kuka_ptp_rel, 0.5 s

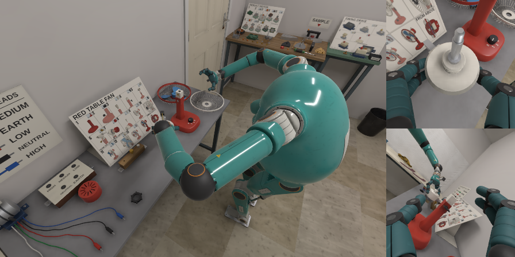R joints 73 67 -80 83 26 71 90, 502 -130 224, -1 96 28, 64 -21 74, 89, tips 0 -54 146, 12 53 147, -12 53 147. L joints 60 89 -53 111 -76 33 -114, 527 253 127, 43 -55 -71, -79 -62 1, 74, tips 0 48 146, 12 -43 147, -12 -43 146. Torso joints 433. Base. Camera 88 746 796, 34 -61 -71, -86 -51 2

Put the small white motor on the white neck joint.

R: GRIP(90.0)
L: PTP_REL {A1 15.24, A2 -4.56, A3 0.37, A4 -3.97, A5 -5.37, A6 11.24, A7 40.47}
L: GRIP(59.2)
